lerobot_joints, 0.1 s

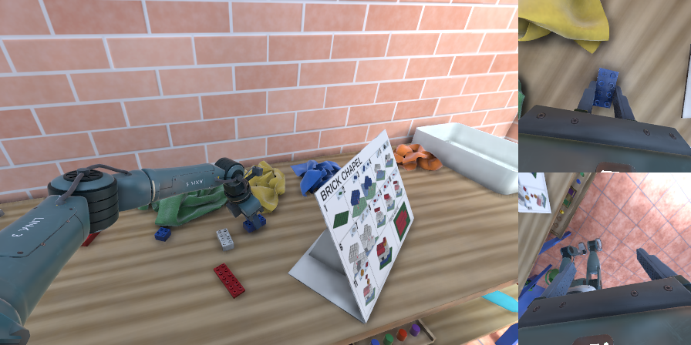R joints 131 68 -95 116 -60 113 -127, 330 -301 366, 0 0 -100, 0 -100 0, 110. L joints 76 37 -92 60 -91 56 -8, 637 265 27, 29 -18 -94, -51 -86 0, 30. Torso joints 388. Base. Head 22 31. Camera 113 34 539, 79 32 -51, 38 -93 0
{"right_j1.pos": 131.4, "right_j2.pos": 68.1, "right_j3.pos": -95.1, "right_j4.pos": 115.8, "right_j5.pos": -60.2, "right_j6.pos": 112.5, "right_j7.pos": -126.9, "right_grip.pos": 100, "left_j1.pos": 76.2, "left_j2.pos": 37.0, "left_j3.pos": -92.1, "left_j4.pos": 59.7, "left_j5.pos": -91.4, "left_j6.pos": 55.5, "left_j7.pos": -8.1, "left_grip.pos": 27, "t1.pos": 387.7, "forward.pos": 0.0, "left.pos": 0.0, "turn_left.pos": 0.0, "pan.pos": 22.1, "tilt.pos": 30.9}

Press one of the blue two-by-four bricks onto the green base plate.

{"right_j1.pos": 131.4, "right_j2.pos": 68.1, "right_j3.pos": -95.1, "right_j4.pos": 115.8, "right_j5.pos": -60.2, "right_j6.pos": 112.5, "right_j7.pos": -126.9, "right_grip.pos": 100, "left_j1.pos": 77.9, "left_j2.pos": 43.7, "left_j3.pos": -91.6, "left_j4.pos": 66.7, "left_j5.pos": -91.0, "left_j6.pos": 57.5, "left_j7.pos": -8.1, "left_grip.pos": 0, "t1.pos": 387.7, "forward.pos": -0.1, "left.pos": 0.1, "turn_left.pos": 0.0, "pan.pos": 22.1, "tilt.pos": 30.9}
